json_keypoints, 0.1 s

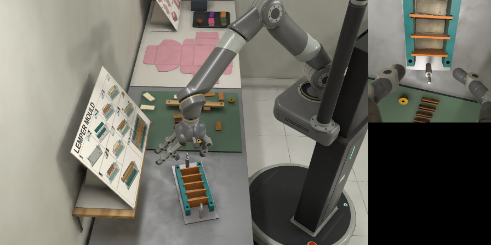R 264 551 128, 2 2 -100, 57 82 3, 77, tips 0 -52 176, 30 125 157, 0 49 178, -30 121 160. Base. Camera -472 1307 1269, 52 -52 -68, -72 -70 -2
{"arm": {"points": [262.2, 548.1, 248.4, 236.2, 511.1, 127.0, 291.8, 590.9, 129.8], "thumb": [0.0, -51.9, 176.0], "index": [30.3, 124.8, 156.9], "middle": [0.0, 48.7, 177.8], "ring": [-30.3, 121.2, 160.2]}, "base": [0.0, 0.0, 0.000]}

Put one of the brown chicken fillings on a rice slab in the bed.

{"arm": {"points": [264.2, 547.1, 247.5, 238.3, 509.8, 126.3, 293.8, 589.6, 128.9], "thumb": [0.0, -51.4, 176.0], "index": [30.3, 124.2, 157.6], "middle": [0.0, 48.6, 177.8], "ring": [-30.3, 125.2, 157.2]}, "base": [0.1, 0.0, 0.000]}
